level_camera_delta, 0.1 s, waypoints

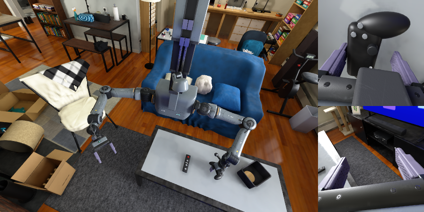R -291 905 362, 59 31 -74, -78 0 -62, 94. L 580 1257 401, 0 100 0, -100 0 -9, 89. Base. Camera 1310, 4 74 67, 100 -5 0

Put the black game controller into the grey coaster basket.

R501500500500501499500 L546457495500528500490 B500500500
